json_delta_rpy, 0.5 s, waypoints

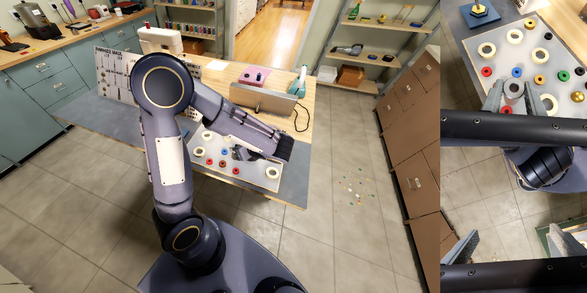R 179 -280 350, 0 0 -100, 0 100 0, 110. L 392 217 158, 24 66 -71, 94 -34 0, 32. Camera 33 43 653, 51 36 -78, 57 -82 0

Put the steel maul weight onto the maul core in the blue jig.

{"right": {"position": {"x": -0.1, "y": 0.2, "z": 0.1}, "rotation": {"roll": -0.1, "pitch": -0.1, "yaw": 0.0}}, "left": {"position": {"x": 2.1, "y": 163.6, "z": 106.0}, "rotation": {"roll": 0.1, "pitch": -0.1, "yaw": 11.6}, "grip": 0.00}}
